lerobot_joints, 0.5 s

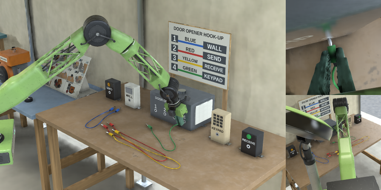R joints 4 51 88 28 27 -59, 1035 -17 838, 31 19 -93, 52 -85 0, 12. Torso joints 593. Base. Camera 387 -2067 1880, 20 90 -38, 98 -22 -2
{"j1.pos": 4.0, "j2.pos": 50.6, "j3.pos": 87.8, "j4.pos": 27.9, "j5.pos": 26.8, "j6.pos": -59.0, "grip.pos": 11, "t1.pos": 593.4, "forward.pos": 0.0, "left.pos": 0.0, "turn_left.pos": 0.0}

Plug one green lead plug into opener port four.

{"j1.pos": 3.4, "j2.pos": 51.3, "j3.pos": 85.9, "j4.pos": 26.8, "j5.pos": 27.6, "j6.pos": -57.3, "grip.pos": 0, "t1.pos": 593.4, "forward.pos": 0.0, "left.pos": 0.0, "turn_left.pos": 0.0}
